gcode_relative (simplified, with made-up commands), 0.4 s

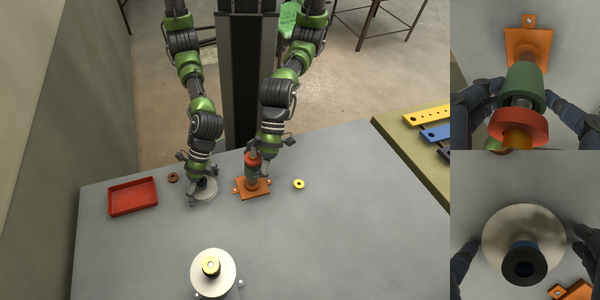R 525 -79 19, -1 0 -100, -94 35 0, 117, tips 0 -68 145, 12 67 146, -12 66 147. L 497 81 119, 7 -31 -95, 94 33 -4, 39, tips 0 27 143, 12 -30 146, -12 -28 146. Base. Camera 951 104 776, -61 -14 -78, -15 99 -6

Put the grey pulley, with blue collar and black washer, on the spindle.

T1 G91 G1 X0.3 Y-1.6 Z-1.3 A0.0 B-0.7 C0.0 S99.3
T1 M100 (thumb) 0.0 11.7 0.2
T1 M100 (index) 0.0 -12.4 0.1
T1 M100 (middle) 0.0 -12.3 0.1
T2 G91 G1 X2.2 Y0.2 Z8.5 A-0.2 B-0.5 C0.1 S24.9
T2 M100 (thumb) 0.0 24.3 12.7
T2 M100 (index) 0.0 -20.7 8.2
T2 M100 (middle) 0.0 -22.0 9.8
